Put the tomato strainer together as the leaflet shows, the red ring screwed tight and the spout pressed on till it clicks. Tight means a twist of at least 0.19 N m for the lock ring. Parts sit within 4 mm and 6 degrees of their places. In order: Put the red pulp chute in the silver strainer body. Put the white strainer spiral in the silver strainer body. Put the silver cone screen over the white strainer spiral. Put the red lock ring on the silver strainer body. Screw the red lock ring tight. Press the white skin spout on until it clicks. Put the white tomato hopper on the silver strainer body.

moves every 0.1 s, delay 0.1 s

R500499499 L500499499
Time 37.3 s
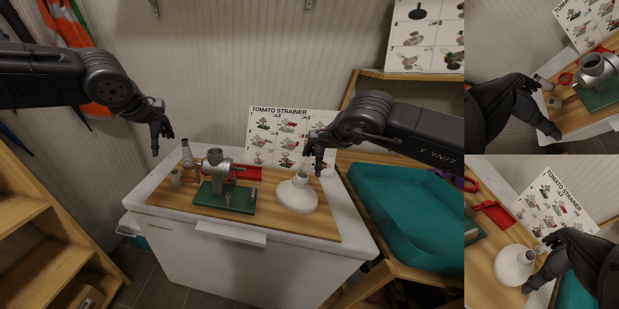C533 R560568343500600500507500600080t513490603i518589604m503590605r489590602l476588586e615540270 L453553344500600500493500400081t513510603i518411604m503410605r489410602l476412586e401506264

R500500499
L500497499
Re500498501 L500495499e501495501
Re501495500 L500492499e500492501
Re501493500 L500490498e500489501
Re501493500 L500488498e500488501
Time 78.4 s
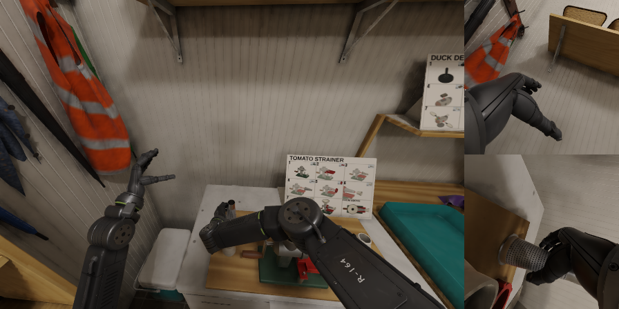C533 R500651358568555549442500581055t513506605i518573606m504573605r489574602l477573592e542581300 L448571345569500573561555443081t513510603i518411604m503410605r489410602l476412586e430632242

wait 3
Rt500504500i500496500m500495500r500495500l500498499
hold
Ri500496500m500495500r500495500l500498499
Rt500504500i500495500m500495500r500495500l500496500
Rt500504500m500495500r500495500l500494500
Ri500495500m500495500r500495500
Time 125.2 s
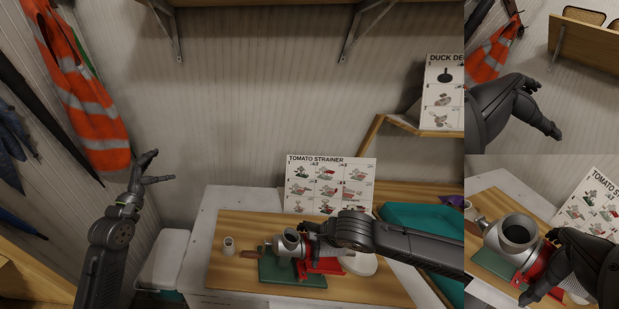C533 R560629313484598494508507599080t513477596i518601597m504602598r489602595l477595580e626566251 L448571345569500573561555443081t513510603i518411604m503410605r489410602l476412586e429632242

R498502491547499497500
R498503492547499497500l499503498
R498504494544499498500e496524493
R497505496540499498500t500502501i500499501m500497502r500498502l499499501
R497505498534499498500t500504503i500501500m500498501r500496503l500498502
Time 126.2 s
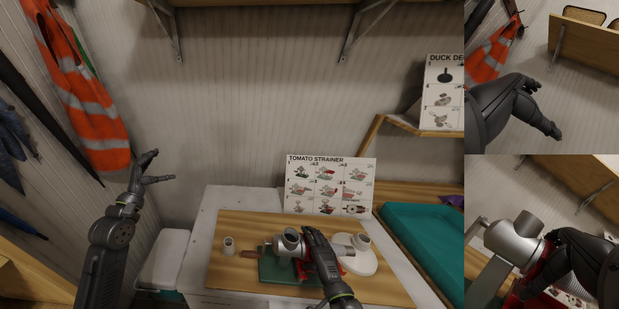C533 R559630313488563576505423564080t513486602i518594602m504591605r490590601l476588585e625582245 L448571345569500573561555443081t513510603i518411604m503410605r489410602l476412586e429632243

R500500499t500510502i500499500m500489500l501493504
Rt500510502m499495500r500495500
Rt500501500i500499500m499501500r500499500l500499500
Rt500501500i500494502m500500501l500501500
Rt500506501i500491503m500497500
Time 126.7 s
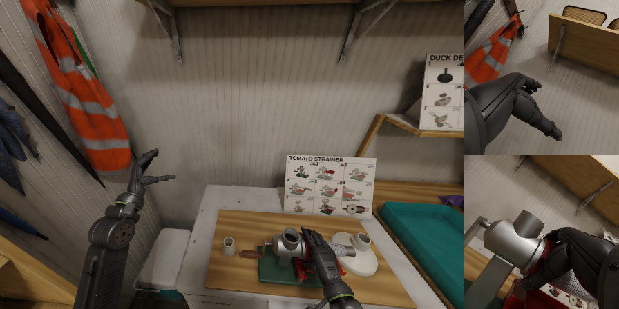C533 R559630313488563577505423564080t513494604i518592602m503583605r490582602l477581589e625582245 L448571345569500573561555443081t513510603i518411604m503410605r489410602l476412586e429632243

R500500499499500499500t500510502
R500500499493500500500t500511503i499492504m500493500
R500499500485501501500t500513503i499489504r500496500l500497501
R500498501476501502500t500512502
R501498502468500502500m500494500
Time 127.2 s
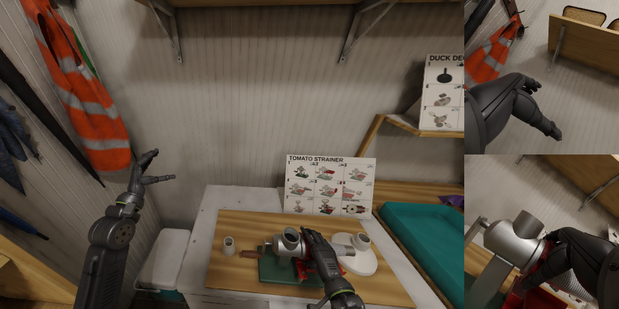C533 R559630313488574566506434575080t513495605i518593602m504582605r490579602l477580590e626579244 L448571345569500573561555443081t513510603i518411604m503410605r489410602l476412586e429633243

R501497503462500503500
R501497503457500503500
R500498504454500504500
R500499504453500504500
R500499505452500505500
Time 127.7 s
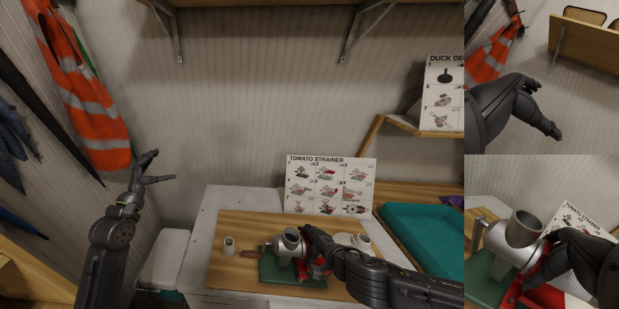C533 R559630314485598509508493599080t514495605i519593603m504582605r490578602l477579590e627569249 L448571345569500573561555443081t513510603i518411604m503410605r489410602l476412586e430633243

R500500505453500504500e487485542
R500501504456500504500e484490542
R500501503460500504500e482494540
R499502502466500503500
R499502501473500502500
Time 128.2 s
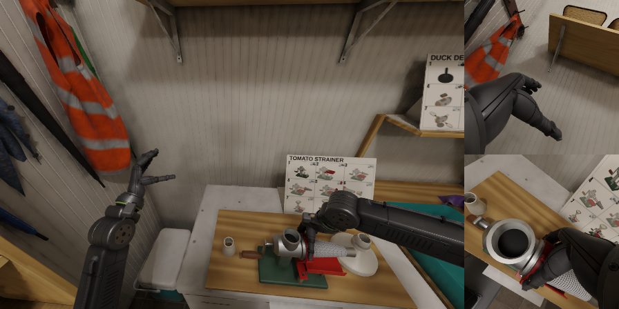C533 R559630314479582447506555583079t513494605i518592603m504581605r490578602l477579590e621565265 L448571345569500573561555443081t513510603i518411604m503410605r489410602l476412586e430632242

R499501499484500501500e489498518
hold
R499500497498500500500
R499499497
hold
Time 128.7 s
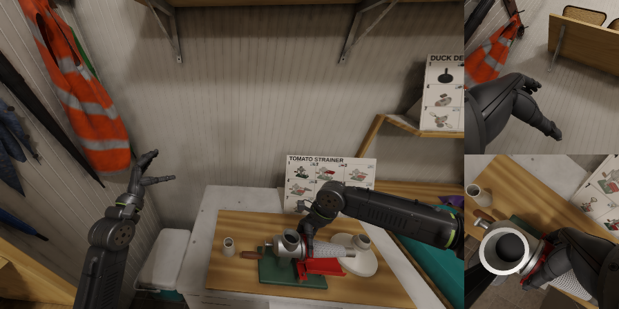C533 R559630314478573436506567574079t513494605i518592603m503581605r490578602l477579590e617565270 L448572345569500573561555443081t513510603i518411604m503410605r489410602l476412586e429632241

Rt500511502i500491503m500497500
Rt500504501i500497501m500499500
Rt500499500i500501500m500501500
Rm500501500r500502500l500502500
Rt500498499i500500499m500501500r500503500l500501500
Rt500498500i500501499m500502500r500503500l501501500
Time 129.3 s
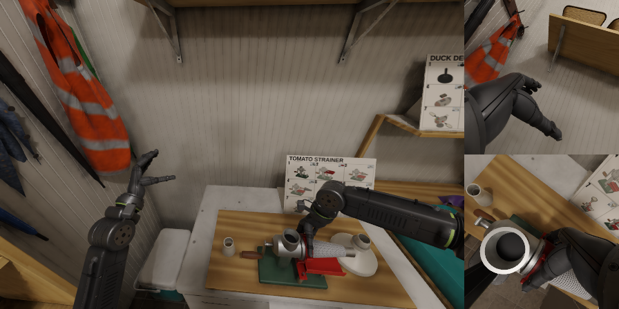C533 R559630314478573435506567574080t513492604i518595602m503583605r490580602l477581589e617565270 L448572345569500573561555443081t513510603i518411604m503410605r489410602l476412586e429632242

Rt500496498i500504497m500506500r500506500l500504498
Rt500490495i499508494m500514496r500515497l500507496
Ri499504497m500511496r500514496l499512493
R500500500i500500499r500510497
Ri500497502
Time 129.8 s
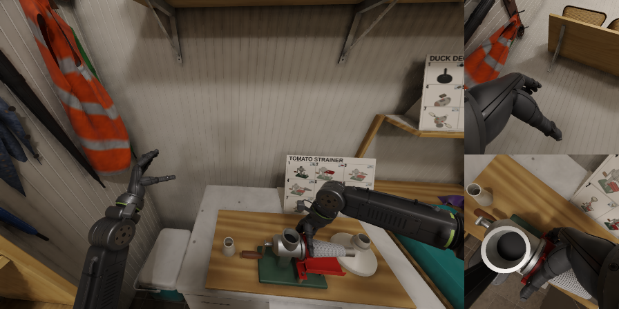C533 R559630314478573436506567574080t513482599i518600597m503596602r489596599l477591584e618565270 L448572345569500573561555443081t513510603i518411604m503410605r489410602l476412586e429632242

Ri500496503l500503498
hold
Rt500500499l500501499
R499499499501500500500t500498499i500501499m500502498r500502498l500503497
R500498498507500499500t500495497i500504497m500505497r500504496
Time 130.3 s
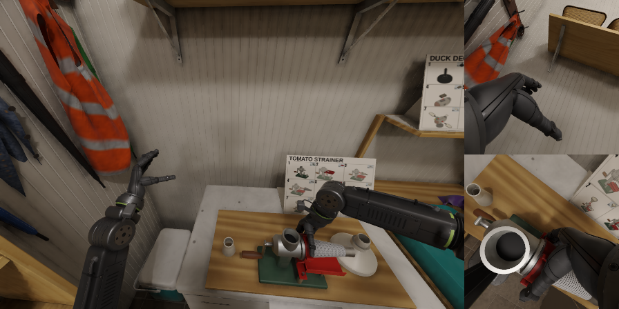C533 R559631314478573436506567574080t513482599i518597600m503597601r489598598l477593582e618565270 L448572345569500573561555443081t513510603i518411604m503410605r489410602l476412586e429632242

R500496497515500499500r500504497
R500495495524500498500t499497498i500503498m500503498
R500494493531500498500
R500495492537500497500
R499496491541500497500
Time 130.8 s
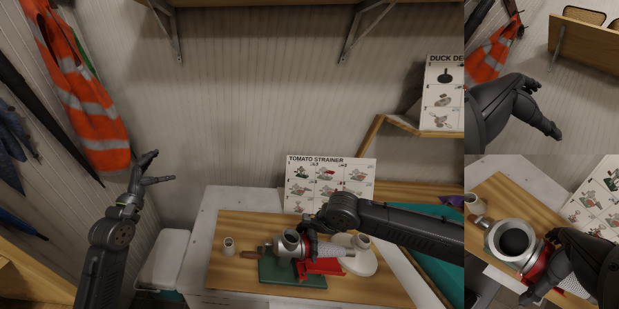C533 R559630313481593467508535594080t512477596i518601597m503602598r489602595l477594581e624565259 L448572345569500573561555443081t513510603i518411604m503410605r489410602l476412586e429632242

R499498491544500497500
R498500490546500497500
R498502491546500497500l499503498
R497503492545499497500
R497504494542499498500l499503497e498523492
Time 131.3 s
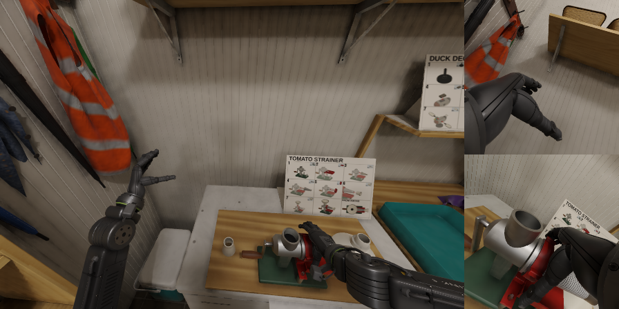C533 R559630313487593534508467594080t512477596i518601597m503602598r489602595l476597579e628572244 L448572345569500573561555443081t513510603i518411604m503410605r489410602l476412586e429632242

R497505496539499498500t500502501i500498501m500498501r500498502l500499501e495525501
R498505498533499498500t500504502i500499500m500499500r500496503
R498504499527500498500t500506502i500498501m500499500r500495503l500496503
R499503499517500499500t500503502i500497503m500497503r500496502l500497503
Rt500507505i500492506m500491507r500492504l500493505
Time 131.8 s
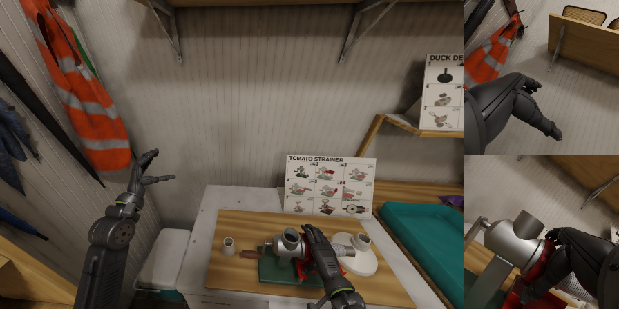C533 R559630313489568573505427568080t512482598i518599598m503600599r489597598l476594581e625581245 L448571345569500573561555443081t513510603i518411604m503410605r489410602l476412586e429632243

R500501499503500500500t500508505i500489507m500489507r500488504l500490507
Ri500485505m500487504r500488503l500491506
Rt500509502i500496501m500486501l500492504
Rt500507502i500495502m500499500r500498500l500498501
Rt500504501i500493503
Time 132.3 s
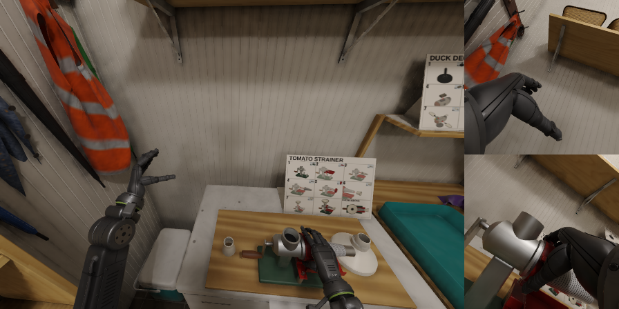C533 R559629313488565575505425566080t512493604i518594602m503583605r490584602l476582589e625581245 L448572345569500573561555443081t513510603i518411604m503410605r489410602l476412586e429632243

Rt500507502i500489504m500503500
Rt500510502i500487504
R500502499499500500500i500488504
R500501500493500500500
R500500500485500500500
R500499501476500501500
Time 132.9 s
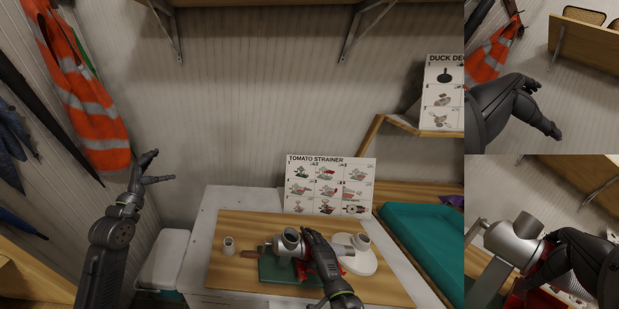C533 R559630313488571570506430571080t513495605i518593603m503586605r489584602l476583588e626579245 L448571345569500573561555443081t513510603i518411604m503410605r489410602l476412586e429633243

R500498502469500502500t500507502
R501498503462500502500
R501498503458500503500
R500499504455500504500e500475519
R500499505453500504500
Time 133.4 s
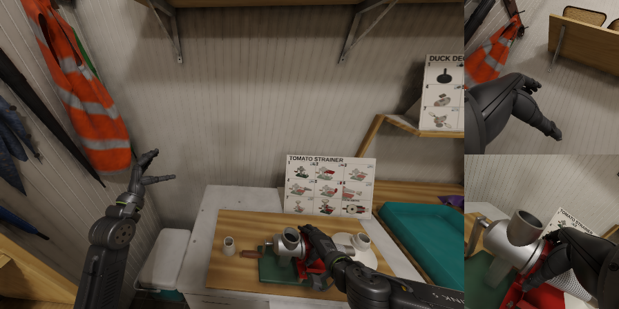C533 R559630314485597521508480598080t513493604i519594602m503586605r489584602l476583588e628569247 L448571345569500573561555443081t513510603i518411604m503410605r489410602l476412586e430633243

R500500505453500504500
R499501505454500504500
R499501504457499504500
R499502503460499504500
R499502502467499503500t499503501i498491503m500501500
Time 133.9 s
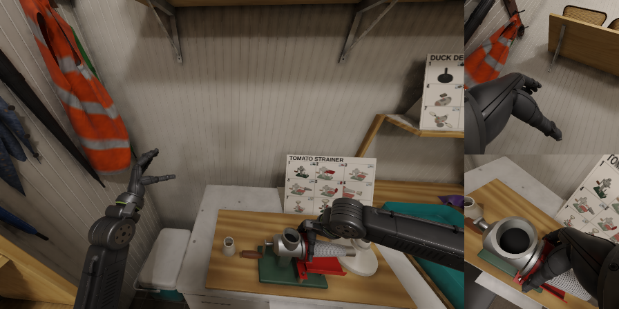C533 R559630314480587456507546588080t513492604i519592603m503586605r489584602l476583588e622564263 L448571345569500573561555443081t513510603i518411604m503410605r489410602l476412586e430632242

R499502500473500502500i498493503e483499529
R499501499483500501500t500501500i500497501
Rt500501500i501500500
Rt500499500i501501499m500501500r500502500l500501499
Rt500498500i501502499m500502500r500503500l500502499
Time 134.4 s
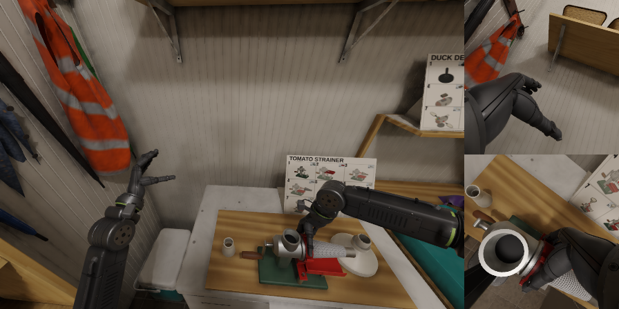C533 R559630314478573436506567574080t513492604i519594602m503587605r489585602l476583588e617564270 L448572345569500573561555443081t513510603i518411604m503410605r489410602l476412586e429632241

Rt500497499i500504498m500503500r500503500l500503499
Rt500495498i500504497m500506498r500506499l500505497
Rt500493496i499503496m500508496r500510496l500507495
Ri499504495l500508495
R499500499i499502496
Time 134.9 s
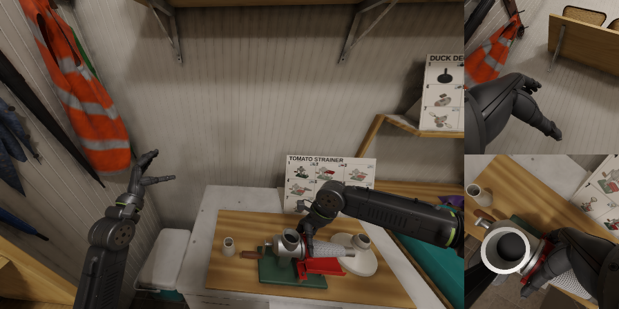C533 R559630314478573436506567574080t513483600i518599598m503596602r489595599l477590584e617564270 L448572345569500573561555443081t513510603i518411604m503410605r489410602l476412586e429633242

Ri500499500
Ri500496503l500503498
R500499499501500500500t500497498i500499502m500503498r500503498l500503497
R500498498507500499500t502494497i500503499m500505497r500505497l500505495
R500496497515500499500t500495497l500503497
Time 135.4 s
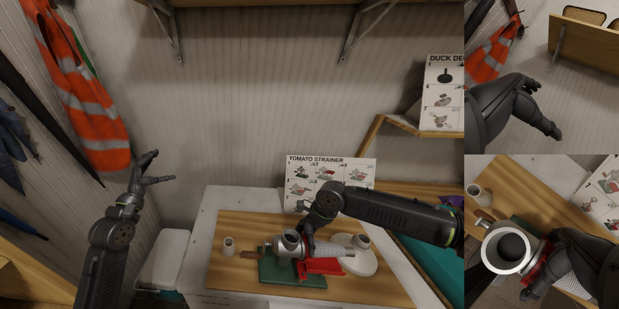C533 R559630314478575437506565576080t513480598i518599598m503599600r489600596l477595581e618564270 L448572345569500573561555443081t513510603i518411604m503410605r489410602l476412586e429632242

R500495495524500498500t499497498
R500495493531500498500t499499499m500501499l499503498
R500496492537500497500
R499497491541500497500l499503497
R499498491544500497500
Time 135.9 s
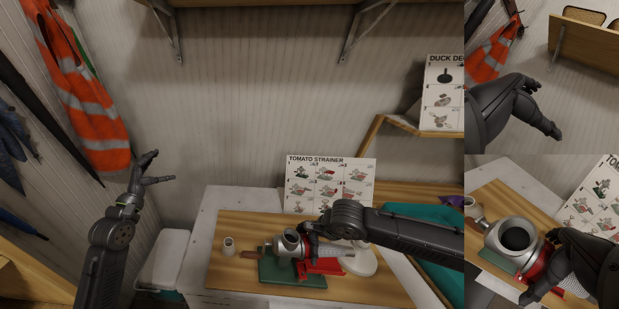C533 R559630313483596480508522597080t513477596i518601597m503602598r489602595l476598578e625565256 L448572345569500573561555443081t513510603i518411604m503410605r489410602l476412586e429632242

R498499491546499497500l500501499
R498501491546499497500e505518473
R497503492545499497500e501521484
R497504494543499498500e497524494
R497504496539499498500t500502501i500496502m500498502r500498502l500499501
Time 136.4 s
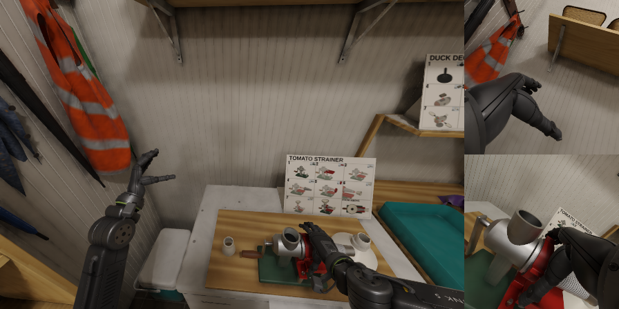C533 R559629313488588546507455589080t513477596i518601597m503602598r489602595l476599577e627572245 L448571345569500573561555443081t513510603i518411604m503410605r489410602l476412586e429632243

R498504498533499499500t500504502i500498501m500499500r500496502l500497503
R498504499527500499500t500506503i500496502m500498501r500494504l500494505
R499503499517500499500t500503502i500496503m500495503l500497503
R499502499t500507504i500491505m500490506r500492505l500494505
Rt500508505i500489506m500488506r500488503l500491506
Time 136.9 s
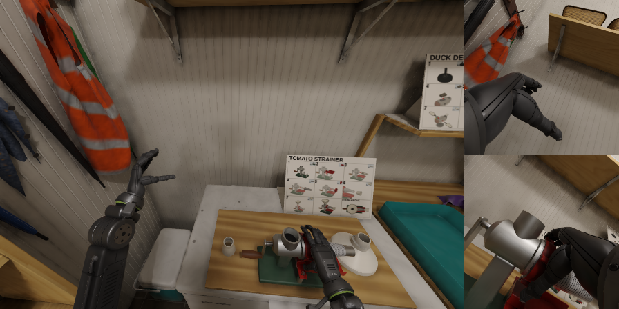C533 R558630313488566574505426567080t513483600i518595601m503596602r489595600l476593582e625580246 L448571345569500573561555443081t513510603i518411604m503410605r489410602l476412586e429632243

Rt500508504i500488504m500488503r500487502l501490506
Rt500506502i500500499m500489501r500493500l501491505
Rt500509501i500501499m500495500r500495500
Rt500505501i500501500m500500501r500500501l500499500
Rt500501501i500497502m500500501r500501500
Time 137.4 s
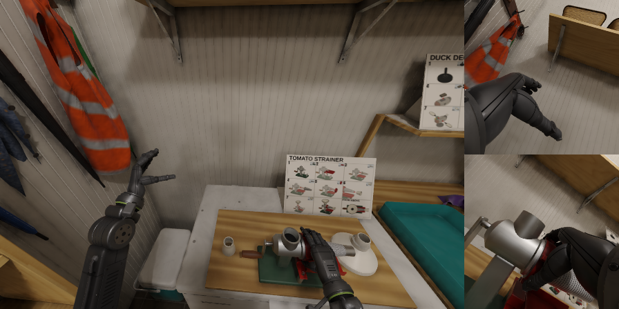C533 R558630313488566574505426567080t513495604i518594602m503584605r489582602l477581589e625580246 L448571345569500573561555443081t513510603i518411604m503410605r489410602l476412586e429633243

Rt500505502i499492503m500497500
Rt500510502i499491503m500496500
R500500500494500500500
R500499501486500501500
R500498502477500502500i500493502
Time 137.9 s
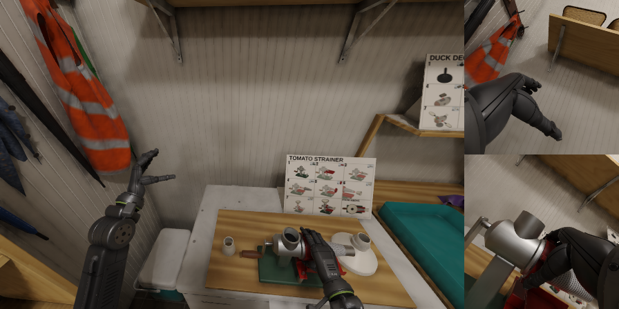C533 R559630313488571570505431572079t513496605i518592602m503583606r489583602l477580590e626579246 L448571345569500573561555443081t513510603i518411604m503410605r489410602l476412586e429633243

R501497502470501502500
R501497503464500502500
R500497503459500503500
R500497504456500504500t499511502i499491504m500494500r500497500l499500500
R500498505455500504500
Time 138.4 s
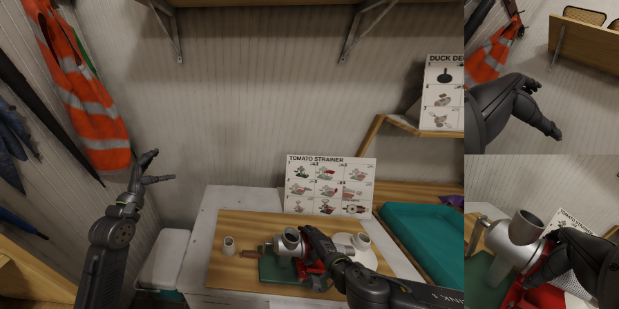C533 R559630314486596522508479597079t514496605i519593602m503583605r489583602l477580590e628569247 L448571345569500573561555443081t513510603i518411604m503410605r489410602l476412586e430633243

R500499505455500504500
R500500505455500504500e487485539
R500501504458500504500e484489540
R499501503462500503500m500497500e482493539
R499502502468500502500
